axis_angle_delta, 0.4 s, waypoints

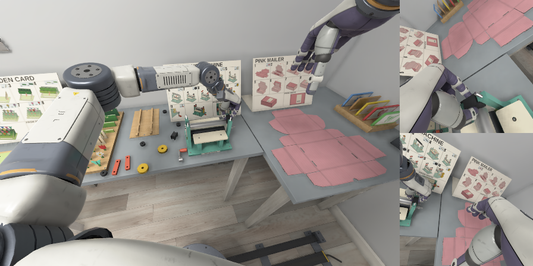R 481 -137 405, 0 0 -100, 100 0 0, 96, tips 15 -12 123, 21 106 124, 4 106 125, -13 107 122, -28 104 102. L 626 2 144, 1 -1 -100, -45 89 -1, 8, tips 17 -29 124, 17 -59 126, 7 -45 63, -10 -43 56, -22 -42 51. Base. Camera 128 18 542, 67 16 -72, 23 -97 0

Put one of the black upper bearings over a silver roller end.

right position: 0.0 0.0 0.0
left position: 0.0 0.0 -0.1; gripper: 1.4; thumb: 0.0 0.5 0.0; index: 0.0 -0.5 0.0; middle: 0.0 0.0 0.0; ring: 0.0 0.0 0.0; little: 0.1 0.1 0.1
base: 0.0 0.0 0.0
